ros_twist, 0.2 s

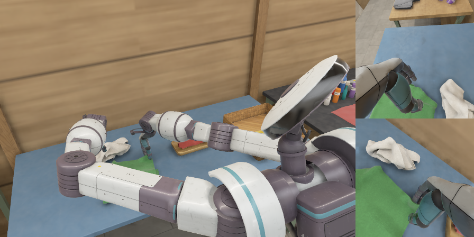R 891 228 848, -34 0 -94, 94 0 -34, 36, tips 21 30 153, 30 86 155, 6 86 154. L 864 492 952, 42 -35 -84, 39 -77 51, 61, tips 22 -17 153, 30 -98 155, 6 -98 154. Base. Camera -343 499 1898, 78 -29 -55, -38 -93 -4

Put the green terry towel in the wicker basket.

right_twist: {linear: {x: 0.032, y: 0.000, z: 0.025}, angular: {x: 0.00, y: -0.12, z: 0.00}}
right_gripper: {position: 0.036}
right_thumb: {thumb_x: 0.000, thumb_y: 0.000, thumb_z: 0.000}
right_index: {index_x: 0.000, index_y: 0.000, index_z: 0.000}
right_middle: {middle_x: 0.000, middle_y: 0.000, middle_z: 0.000}
left_twist: {linear: {x: -0.014, y: 0.009, z: 0.010}, angular: {x: 0.21, y: -0.10, z: -0.26}}
left_gripper: {position: 0.060}
left_thumb: {thumb_x: 0.000, thumb_y: 0.000, thumb_z: 0.000}
left_index: {index_x: 0.000, index_y: 0.000, index_z: 0.000}
left_middle: {middle_x: 0.000, middle_y: 0.000, middle_z: 0.000}
cmd_vel: {linear: {x: 0.000, y: 0.000}, angular: {z: 0.00}}
